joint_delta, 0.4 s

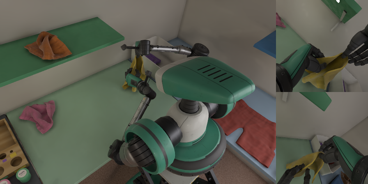R joints 101 41 -76 112 42 -113 91, 553 -181 282, 21 -17 -96, 76 -59 27, 0, tips 14 40 123, 21 56 125, 4 56 124, -12 52 122, -27 54 109. L joints 36 3 -59 111 -38 -71 137, 524 -134 209, 67 -71 -20, -73 -69 1, 11, tips 15 -32 124, 21 -58 126, 4 -59 125, -13 -58 122, -28 -60 109. Torso joints 214. Base. Camera -160 515 1015, 48 -50 -72, -65 -76 9

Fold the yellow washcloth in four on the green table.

R500500500500500500500499t503513495i499493497m500498499r500500500l500500500 L499497498500497497500489t499494500i500509500m500508500r500509500l501508500 B500500500
